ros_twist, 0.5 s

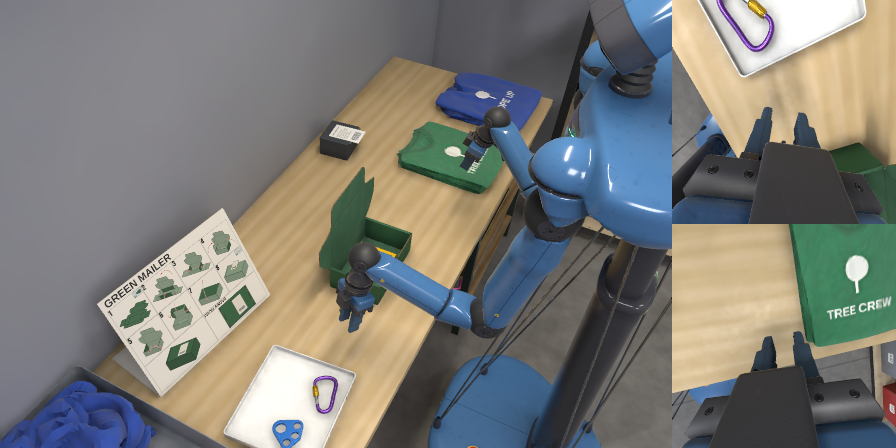R 403 -395 964, 32 -18 -93, -3 -98 18, 26. L 468 302 906, 8 14 -99, 87 -49 1, 32. Base. Camera 36 1213 2230, 33 -64 -70, -88 -47 1

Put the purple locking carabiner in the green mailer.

right_twist: {linear: {x: 0.000, y: 0.000, z: 0.000}, angular: {x: 0.00, y: 0.00, z: 0.00}}
right_gripper: {position: 0.026}
left_twist: {linear: {x: -0.049, y: 0.228, z: -0.033}, angular: {x: 0.00, y: 0.00, z: 1.24}}
left_gripper: {position: 0.032}
cmd_vel: {linear: {x: 0.000, y: 0.000}, angular: {z: 0.000}}
